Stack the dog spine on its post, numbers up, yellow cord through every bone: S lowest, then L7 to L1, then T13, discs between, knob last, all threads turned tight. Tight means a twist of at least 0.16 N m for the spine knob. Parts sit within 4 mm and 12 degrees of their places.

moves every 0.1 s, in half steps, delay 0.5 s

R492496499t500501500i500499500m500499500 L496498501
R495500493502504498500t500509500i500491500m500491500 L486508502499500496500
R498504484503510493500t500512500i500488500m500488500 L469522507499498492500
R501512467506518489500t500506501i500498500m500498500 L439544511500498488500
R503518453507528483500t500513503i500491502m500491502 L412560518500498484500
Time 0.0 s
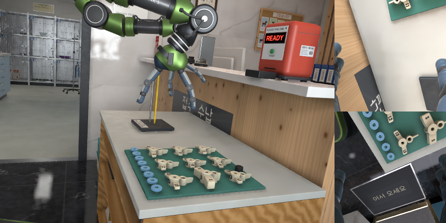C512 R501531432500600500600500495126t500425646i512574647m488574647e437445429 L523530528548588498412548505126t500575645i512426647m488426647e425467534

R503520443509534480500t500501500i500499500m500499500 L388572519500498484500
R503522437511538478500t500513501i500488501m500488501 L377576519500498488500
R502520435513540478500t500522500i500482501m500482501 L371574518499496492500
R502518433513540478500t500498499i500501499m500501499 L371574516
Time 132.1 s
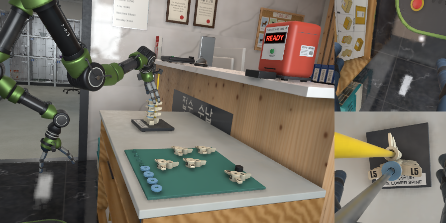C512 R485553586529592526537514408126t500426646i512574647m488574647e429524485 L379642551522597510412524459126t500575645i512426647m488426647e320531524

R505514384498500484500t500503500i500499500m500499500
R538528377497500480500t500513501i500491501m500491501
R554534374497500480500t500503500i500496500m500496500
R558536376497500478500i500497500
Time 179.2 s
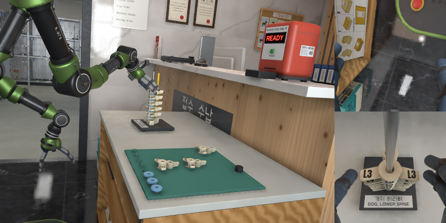C512 R483544586567569527545491411096t500443646i512556647m488556647e419530481 L379642551522597510412524459126t500575645i512426647m488426647e320531524

hold
R478490489
R456484476t500505500i500495500m500496500
R432480452501504504500t500512500i500487500m500488500
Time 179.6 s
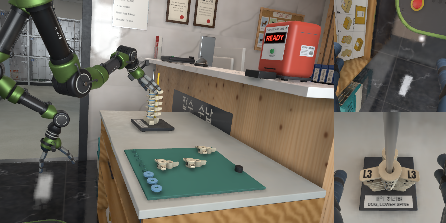C512 R483544586567569527545491411126t500428646i512572647m488571647e419530481 L379642551522597510412524459126t500575645i512426647m488426647e320531524

R424482427501510508500t500512500m500488500
R444496399504520514500t500511500i500489500m500489500
R475512378505528519500t500511500i500488500m500489500
R502526366508536523500t500511500i500488500m500489500
R517532362508538525500t500511500i500488500m500489500
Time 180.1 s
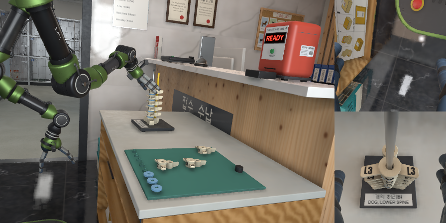C512 R482543585567569527545491411126t500425645i512574646m488574647e417531480 L379642551522597510412524459126t500575645i512426647m488426647e320531524

R523534361506540525500t500511499i500488497m500489499
R523534361506538525500t500511495i500488492m500489495
R521534361506538525500t500512490i500487487m500488490
R521536361506540523500t500513485i500488487m500487485
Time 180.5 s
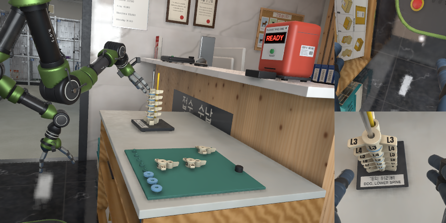C512 R472542574565572524540494408104t500439646i512560647m488560647e412536469 L379642551522597510412524459126t500575645i512426647m488426647e320531524

R523536361506540523500t500512488i500489491m500489488
R523536361506540525500t500511493i500490496m500490493
R523534361506538525500t500502500i500499500m500499500
R523534361506538525500t500507497i500496498m500495498
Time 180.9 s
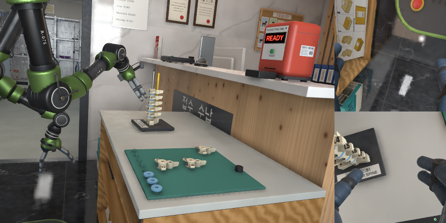C512 R474547552558580514520503402076t500452645i512544645m488547646e408540456 L379642551522597510412524459126t500575645i512426647m488426647e320531524

R523534361506538523500t500504499i500497499m500496499
R523536361508540523500t500507497i500495498m500495498
R523536361506540523500t500512495i500491497m500491497
R521536361506540525500t500502500i500499500m500498500
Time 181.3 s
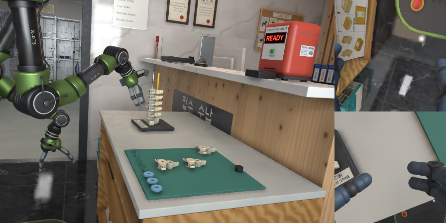C512 R478553529549587506499508400045t500468631i512529632m488531632e403542444 L379642551522597510412524459126t500575645i512426647m488426647e320531524

R521536361506538525500t500507498i500495499m500494499
R524536363506538525500t500495503i500503502m500502502
R523536361506538525500
R523536361506538525500
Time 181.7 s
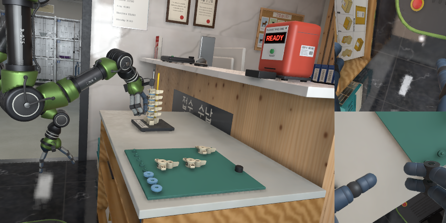C512 R482559504535594500474510404033t500475629i512524630m488525630e396542437 L379642551522597510412524459126t500575645i512426647m488426647e320531524

R523538361506538523500
R523538361505536521500
R524540363503530518500
R523540369502522514500
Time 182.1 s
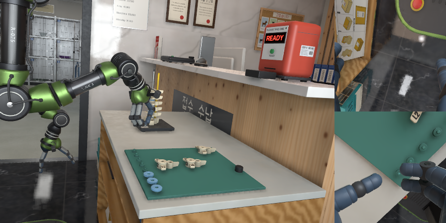C512 R485565482521598498453508412021t500481627i512520629m488520629e391542436 L379642551522597510412524459126t500575645i512426647m488426647e320531524

R518536390502514510500
R513530415
R508520444498504502500
R505512467
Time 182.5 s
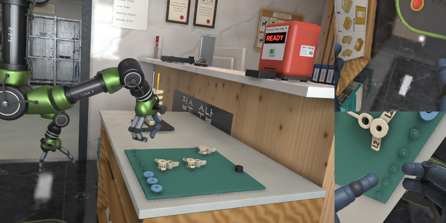C512 R489572460507600499435504424029t500476629i512523631m488523631e392542438 L379642551522597510412524459126t500575645i512426647m488426647e320531524

R501506482
R501502492
hold
hold
